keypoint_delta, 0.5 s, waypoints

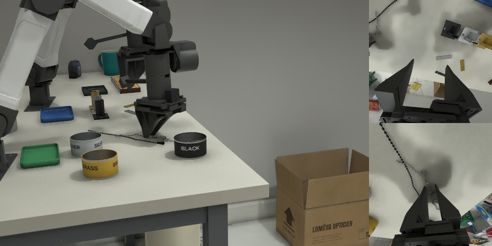R -98 351 1195, 3 100 0, 63 -2 78, 22. L -167 259 1376, 4 100 1, -33 0 94, 75. Camera 363, -1 27 96, 100 3 0

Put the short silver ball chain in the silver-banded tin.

R498496498513499514487500483 L500500500500500500500500500
